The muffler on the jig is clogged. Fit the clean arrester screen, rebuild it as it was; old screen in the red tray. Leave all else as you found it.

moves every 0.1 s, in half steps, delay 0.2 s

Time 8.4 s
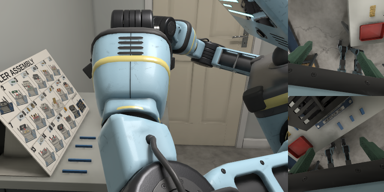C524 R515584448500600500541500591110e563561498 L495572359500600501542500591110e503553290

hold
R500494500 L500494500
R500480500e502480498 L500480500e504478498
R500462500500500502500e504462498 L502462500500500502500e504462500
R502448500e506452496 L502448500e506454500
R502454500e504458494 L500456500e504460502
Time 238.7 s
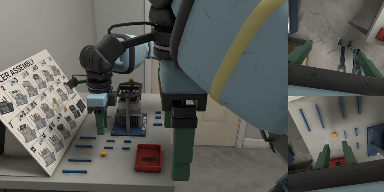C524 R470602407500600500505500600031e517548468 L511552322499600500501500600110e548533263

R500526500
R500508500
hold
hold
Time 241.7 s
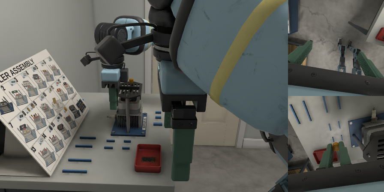C524 R479584423500600500504500600016e523540486 L510552322500600500501500600110e548533263

R528494551
R515508527
R504512508
R500510500500498500500
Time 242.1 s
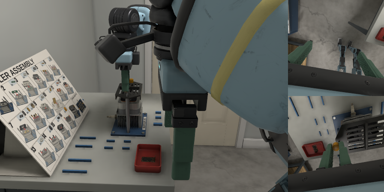C524 R487577437500600500504500600016e530538499 L511552322499600500501500600110e549533263

hold
hold
hold
R498504500500502500500
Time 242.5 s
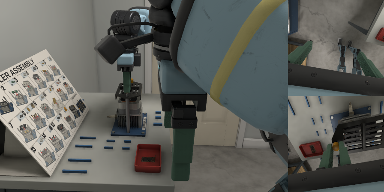C524 R487579438500600500503500600016e531539501 L510552322499600500501500600110e548533263

R498510500500504500500
R498514500
R500518500
R500518500
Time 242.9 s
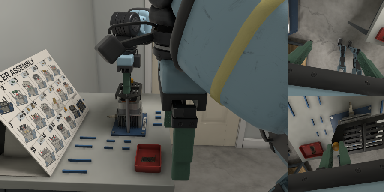C524 R487580438500600500505500600016e531539501 L510552322499600500501500600110e548533263

R500516500
R500514500
R500518500
hold
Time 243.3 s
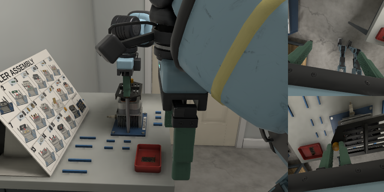C524 R487583438499600500505500600016e531541501 L511552322499600500501500600110e548533263

hold
R500506502
R500498502e502492502
R500496500
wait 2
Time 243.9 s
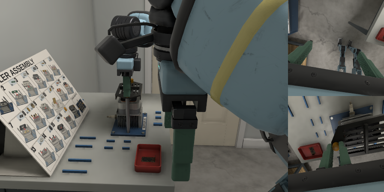C524 R487583438500600500505500600016e531540501 L511552322499600500501500600110e548533263

hold
R500498502
R500500502500500500515
hold
hold
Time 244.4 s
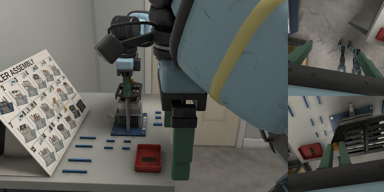C524 R487583438500600500505500600016e531540501 L510552322499600500501500600110e548533263

hold
hold
hold
R500486498
R500472500500500500540
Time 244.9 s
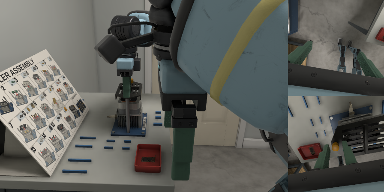C524 R487583438500600500505500600031e531540501 L510552322499600500501500600110e548533263

R504458504500500500540
R510454508500500500540
R521454517500500500540
R531458527500500500537
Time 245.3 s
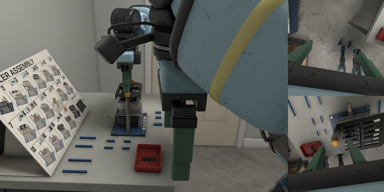C524 R487576439500600500505500600061e531538501 L510552322499600500501500600110e548533263

R542464538e534478539
R550470546e544470548
R563476555e559478555
R567482557e561492557
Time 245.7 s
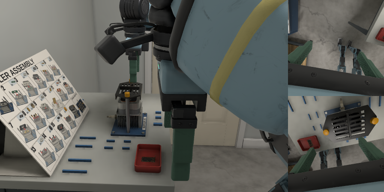C524 R495568445500600500505500600105e536533506 L510552322500600500501500600110e548533263

R546494538
R517496513
hold
R498500498
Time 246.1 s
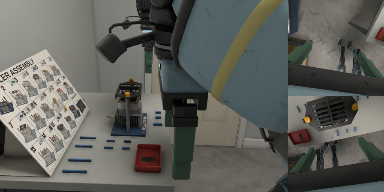C524 R506564455499600500505500600105e547531517 L511552322499600500501500600110e549533263

hold
hold
hold
hold
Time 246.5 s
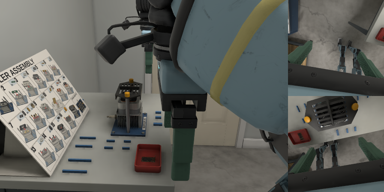C524 R505564455500600500505500600105e547531517 L511552322499600500501500600110e548533263

hold
hold
hold
hold
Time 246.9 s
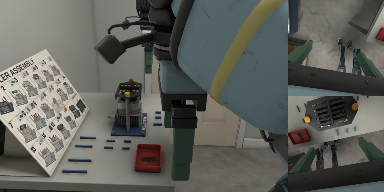C524 R505564455500600500505500600105e547531517 L510552322499600500501500600110e548533263

hold
hold
hold
hold
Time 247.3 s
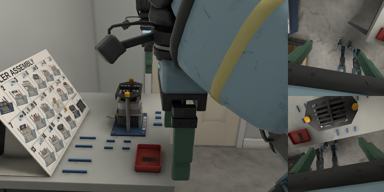C524 R505564455500600500505500600105e547531517 L511552322499600500501500600110e548533263

done
